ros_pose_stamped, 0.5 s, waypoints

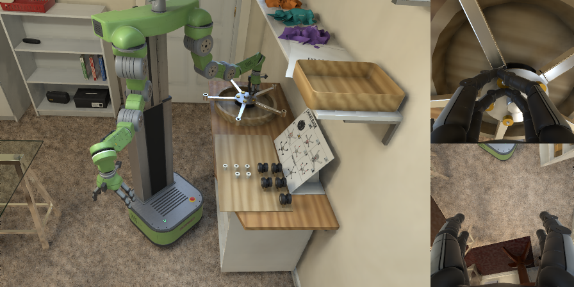R 325 -511 976, 0 0 -100, 86 52 0, 126, tips 18 -74 147, 18 74 147, -18 74 147, -18 -74 147. L 110 724 876, 0 0 -100, 84 -54 0, 0, tips 19 -3 143, 18 -11 149, -18 0 143, -18 7 147. Base. Camera 1109 -856 1978, -48 59 -65, 73 68 7
right_pose: {position: {x: 0.3249, y: -0.5106, z: 0.9757}, orientation: {x: -0.491, y: -0.871, z: 0.000, w: 0.000}}
right_gripper: {position: 0.1261}
right_thumb: {thumb_x: 0.0184, thumb_y: -0.0738, thumb_z: 0.1467}
right_index: {index_x: 0.0184, index_y: 0.0737, index_z: 0.1467}
right_middle: {middle_x: -0.0184, middle_y: 0.0737, middle_z: 0.1467}
right_ring: {ring_x: -0.0184, ring_y: -0.0737, ring_z: 0.1467}
left_pose: {position: {x: 0.1105, y: 0.7243, z: 0.8756}, orientation: {x: -0.879, y: -0.477, z: 0.001, w: 0.001}}
left_gripper: {position: 0.0000}
left_thumb: {thumb_x: 0.0194, thumb_y: -0.0027, thumb_z: 0.1434}
left_index: {index_x: 0.0184, index_y: -0.0108, index_z: 0.1487}
left_middle: {middle_x: -0.0184, middle_y: 0.0004, middle_z: 0.1430}
left_ring: {ring_x: -0.0184, ring_y: 0.0074, ring_z: 0.1469}
base: {forward: 0.0000, left: 0.0000, turn_left: 0.000}

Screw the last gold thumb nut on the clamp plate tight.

right_pose: {position: {x: 0.3252, y: -0.5103, z: 0.9757}, orientation: {x: -0.491, y: -0.871, z: 0.000, w: 0.001}}
left_pose: {position: {x: 0.1112, y: 0.7233, z: 0.8883}, orientation: {x: -0.868, y: -0.496, z: -0.001, w: -0.003}}
left_gripper: {position: 0.0178}
left_thumb: {thumb_x: 0.0184, thumb_y: 0.0229, thumb_z: 0.1472}
left_index: {index_x: 0.0184, index_y: -0.0226, index_z: 0.1466}
left_middle: {middle_x: -0.0184, middle_y: -0.0226, middle_z: 0.1471}
left_ring: {ring_x: -0.0184, ring_y: 0.0232, ring_z: 0.1469}
